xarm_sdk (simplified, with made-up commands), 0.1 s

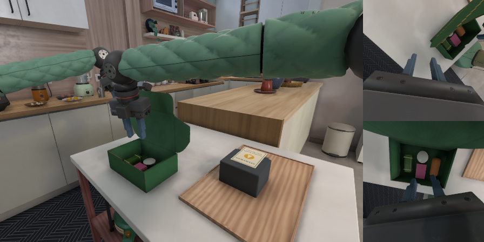R 724 181 156, 18 1 -98, 5 -100 0, 35. L 892 368 206, -1 -38 -92, -96 -24 11, 36. Base. Camera 305 -138 364, 89 34 -31, 36 -93 -1
right.set_servo_cartesian([723.9, 181.5, 155.9, -180.0, -10.2, 2.7])
right.set_gripper_position(274)
left.set_servo_cartesian([892.2, 368.0, 205.8, 173.1, -21.4, -73.5])
left.set_gripper_position(276)
base.move(0.0, 0.0, 0.0)

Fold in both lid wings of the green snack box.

right.set_servo_cartesian([725.3, 165.9, 176.2, -180.0, -10.2, 17.7])
left.set_servo_cartesian([886.8, 355.3, 202.4, 175.1, -26.0, -88.9])
